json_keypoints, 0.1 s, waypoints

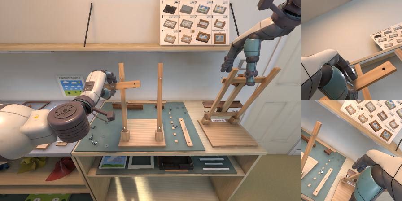R 639 -306 1310, 0 0 -100, 100 0 0, 119, tips 21 -14 152, 30 130 154, 6 130 155. L 717 173 1229, 87 -16 -46, -49 -12 -87, 24, tips 20 -34 153, 33 -77 155, 8 -79 153. Base. Head 0 30. Camera 217 0 1443, 87 0 -50, 0 -100 0
{"right": {"points": [639.3, -305.6, 1430.4, 569.9, -305.5, 1310.3, 708.9, -305.6, 1310.5], "thumb": [21.3, -13.6, 151.9], "index": [30.0, 129.6, 153.6], "middle": [5.7, 130.3, 154.5]}, "left": {"points": [612.9, 193.1, 1284.9, 706.8, 170.7, 1210.2, 727.9, 176.2, 1248.0], "thumb": [20.0, -34.1, 153.2], "index": [33.1, -77.4, 154.6], "middle": [8.5, -78.8, 153.4]}, "base": [0.0, 0.0, 0.000], "head": [0.001, 0.525]}

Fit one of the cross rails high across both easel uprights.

{"right": {"points": [638.7, -306.2, 1430.6, 569.2, -306.3, 1310.6, 708.2, -306.3, 1310.6], "middle": [5.7, 130.2, 154.5]}, "left": {"points": [611.7, 107.8, 1291.7, 717.5, 98.0, 1234.1, 728.3, 100.8, 1260.7], "thumb": [24.9, -69.4, 140.6], "index": [30.8, -60.1, 148.4], "middle": [7.8, -66.0, 148.2]}, "base": [-0.2, -0.5, 0.001], "head": [-0.007, 0.531]}
